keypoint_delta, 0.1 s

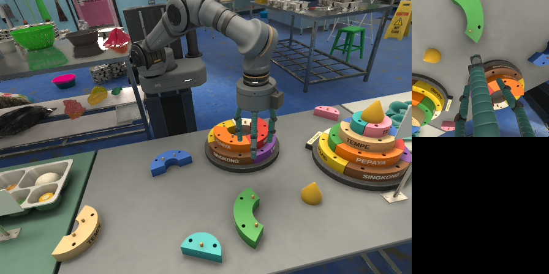R 102 433 560, 0 100 1, -95 0 -31, 88. Base. Camera 582, -6 57 82, 99 10 0

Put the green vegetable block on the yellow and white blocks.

R488515470489499532510499469 B500500500
